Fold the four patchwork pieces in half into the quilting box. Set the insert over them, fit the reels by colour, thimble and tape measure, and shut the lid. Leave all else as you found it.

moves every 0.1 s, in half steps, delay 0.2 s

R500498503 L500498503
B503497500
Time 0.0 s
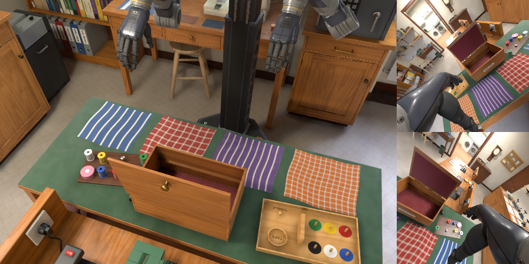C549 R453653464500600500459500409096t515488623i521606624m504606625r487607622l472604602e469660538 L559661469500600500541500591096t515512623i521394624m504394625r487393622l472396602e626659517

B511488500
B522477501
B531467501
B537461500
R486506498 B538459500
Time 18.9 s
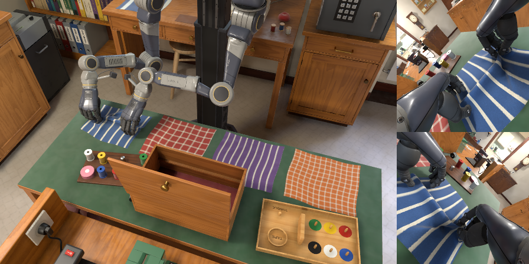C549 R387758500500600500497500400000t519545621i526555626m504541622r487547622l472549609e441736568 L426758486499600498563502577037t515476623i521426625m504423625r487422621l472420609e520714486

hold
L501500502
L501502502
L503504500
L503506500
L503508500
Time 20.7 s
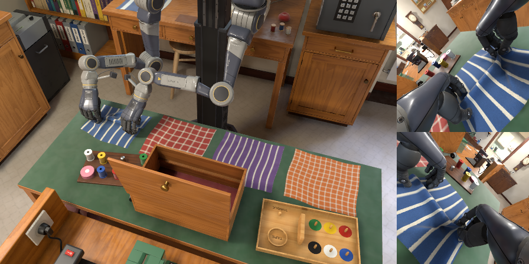C549 R387758500500600500497500400000t519545621i526555626m504541622r487547622l472549609e441736568 L426758486499600499563502577036t514483624i521431625m504433625r487433622l472433609e520714486

Li500504500m500505500r500505500l500504500
Li500504500m500505500r500505500l500504500
Li500504500m500505500r500505500l500504500
Li500504500m500505500r500505500l500504500
Li500504500m500505500r500505500l500504500
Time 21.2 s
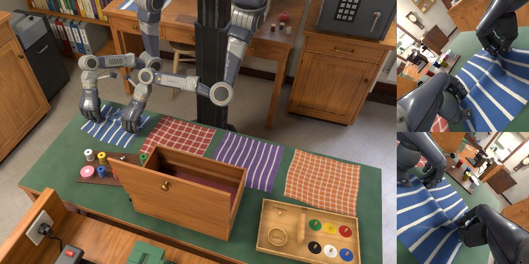C549 R387758500500600500497500400000t519545621i526555626m504541622r487547622l472549609e441736568 L426758486499600499563502577030t515483624i521437625m504441625r487441622l472440609e520714486

L503506500i500504500m500505500r500505500l500505500
Li500505500m500505500r500505500l500505500
Li500505500m500505500r500506500l501505500
Li500505500m500505500l501504500
Li500506500m500504500
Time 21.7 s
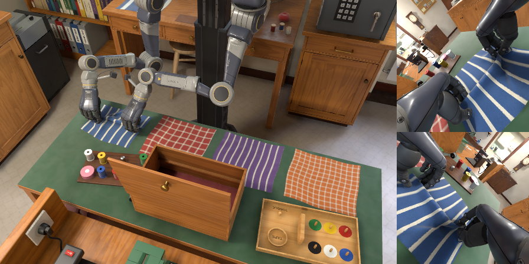C549 R387758500500600500497500400000t519545621i526555626m504541622r487547622l472549609e441736568 L426758486499600499563502577023t515484624i521443625m504448625r487448622l472447609e520714486

Li500506500l500502500
Li500506499
Lt501480497i500507497m501504498
Lt502468493i499511495m501507497
Lt504459487i498515492m501509495
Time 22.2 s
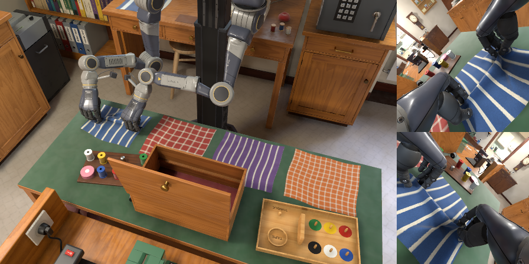C549 R387758500500600500497500400000t519545621i526555626m504541622r487547622l472549609e441736568 L426758486499600498563502577017t515484624i521451625m504453625r487453622l472451609e520714486

Lt503469488i498513494
Lt503471488
Lt503471488i498515492
L503506500t503470488i498516492
Lt503470487
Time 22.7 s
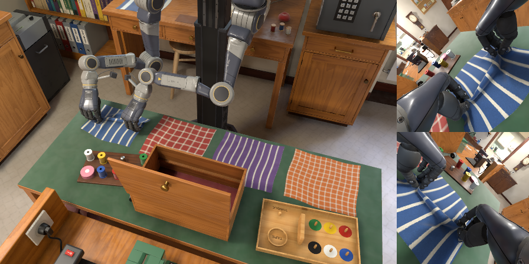C549 R387758500500600500497500400000t519545621i526555626m504541622r487547622l472549609e441736568 L426759486499600498563502577000t516468623i521455624m506457624r487453622l472451609e520714486

hold
L502504499
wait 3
R501492502 L503496500
R501482502 L503486500
R501468502 L502472499
R502458503 L503460500500502500500
R502454503 L503454500
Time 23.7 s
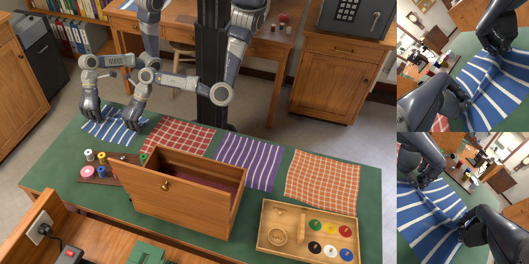C549 R387756500501600500497500400000t519545621i526555626m504541622r487547622l472549609e440736567 L426757486499600499563502577000t516467623i520455624m506456624r487453622l472451609e519714485

R502456503 L503454500
R501458504 L503456500502502499500
R501458504 L503458500e490480485
R501456502 L502458499
R501456502500502500500 L503458500
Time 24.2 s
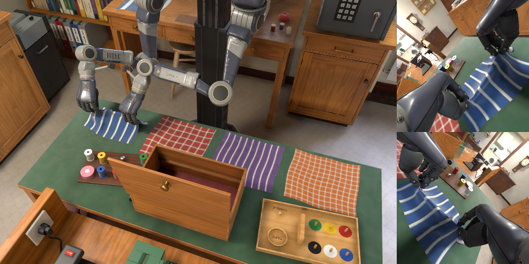C549 R387745501500600500497500400000t519545621i526555626m504541622r487547622l472549609e436735563 L426745486499600499565501576000t516467623i520455624m506456624r487453622l472451609e517710483

R502456503 L503456500500502500500
R502456503 L503456500
R502456503 L503456500500502497500
R502456503 L503458500
R502458503 L503458500
